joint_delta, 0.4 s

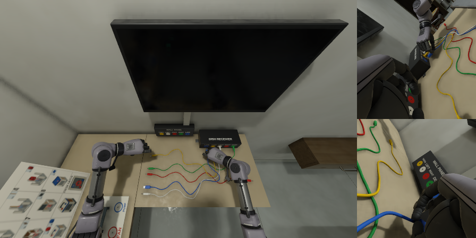R joints -2 11 102 59 -58 -78, 490 -190 28, 45 19 -87, 37 85 37, 0, tips 14 39 108, 21 52 110, 5 44 66, -12 42 59, -28 39 54. L joints 7 19 113 69 -85 -70, 477 190 143, 31 -27 -91, -8 95 -30, 10, tips 16 -29 108, 22 -64 109, 5 -43 74, -11 -40 66, -27 -38 59. Torso joints 466. Base. Head 0 55. Camera 232 0 809, 57 0 -82, 0 -100 0

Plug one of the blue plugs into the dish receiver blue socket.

R519521464587510442501t502505497i500495496m500500500r500500500l500500500 L500499500500500500501t500500500i500500500m500500500r500500500l500500500 B500500500
